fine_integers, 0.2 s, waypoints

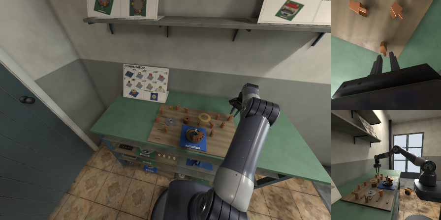R 673 -210 72, 0 0 -100, 77 64 0, 22. Base. Camera 21 170 690, 68 15 -72, 22 -98 0
67260,-21021,7166,-13276,-28453,-10,2222,0,0,0

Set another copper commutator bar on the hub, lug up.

67237,-21065,5997,-13272,-28465,-8,2222,19,66,-5
